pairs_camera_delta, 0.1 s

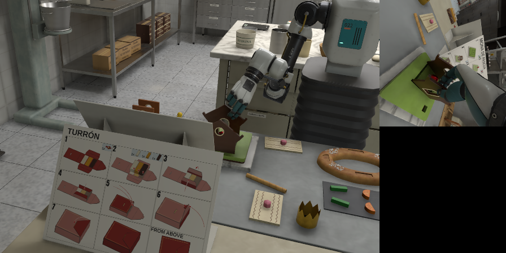R 155 -46 1390, -48 69 53, -24 48 -84, 3, tips 15 38 125, 24 56 126, 6 55 125, -10 43 56, -22 42 51. Base. Camera 730, 5 -89 -46

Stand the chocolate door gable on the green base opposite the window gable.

position x=-2 y=-2 z=+0 rotation rx=-0.1 ry=+0.5 rz=-0.9 grip=-2 thumb thumb_x=+0 thumb_y=+19 thumb_z=-7 index index_x=-1 index_y=-7 index_z=-2 middle middle_x=-1 middle_y=-12 middle_z=-7 ring ring_x=+0 ring_y=+0 ring_z=+0 little little_x=+0 little_y=+0 little_z=+0 | base forward=+0 left=+0 turn_left=+0.0
